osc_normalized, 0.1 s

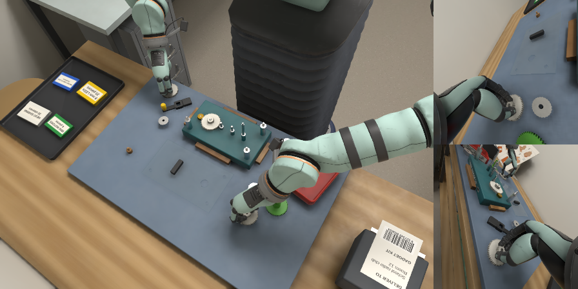R 349 -213 854, 0 0 -100, 83 56 0, 8, tips 12 28 104, 18 49 105, 4 49 105. L 542 155 854, 0 0 -100, -83 56 0, 8, tips 12 -28 104, 18 -49 105, 3 -49 105. Base. Camera 734 285 1558, -37 -34 -86, -55 83 -10

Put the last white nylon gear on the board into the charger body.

[0.000, 0.000, 0.000, 0.000, 0.000, 0.000, 1.00, 0.000, 0.000, 0.000, 0.000, 0.000, 0.000, 0.000, 0.000, 0.000, 0.000, 0.000, 0.000, 0.000, 0.000, 0.000, 1.00, 0.000, 0.000, 0.000, 0.000, 0.000, 0.000, 0.000, 0.000, 0.000, 0.000, 0.000, 0.000]
